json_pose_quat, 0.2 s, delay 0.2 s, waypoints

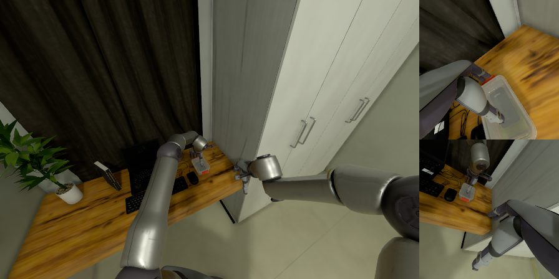R 492 80 240, 0 0 -100, 83 56 0, 106, tips 16 -12 136, 28 115 137, 5 116 138, -18 116 134. L 675 423 55, -6 -9 -99, -58 -81 11, 97, tips 17 2 138, 28 -112 138, 6 -112 138, -18 -116 134. Camera 48 37 803, 72 34 -61, 43 -90 0
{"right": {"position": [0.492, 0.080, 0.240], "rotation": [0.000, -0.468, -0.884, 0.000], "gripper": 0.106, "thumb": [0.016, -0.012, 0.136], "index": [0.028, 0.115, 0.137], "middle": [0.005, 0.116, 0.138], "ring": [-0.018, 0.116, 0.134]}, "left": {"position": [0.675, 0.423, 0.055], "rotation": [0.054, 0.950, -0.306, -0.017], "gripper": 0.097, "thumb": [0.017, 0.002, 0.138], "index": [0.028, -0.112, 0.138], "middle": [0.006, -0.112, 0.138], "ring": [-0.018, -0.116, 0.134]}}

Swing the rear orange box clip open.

{"left": {"position": [0.670, 0.417, 0.065], "rotation": [0.018, 0.952, -0.306, -0.008], "gripper": 0.092, "thumb": [0.017, 0.000, 0.138], "index": [0.028, -0.109, 0.139], "middle": [0.005, -0.111, 0.139]}}
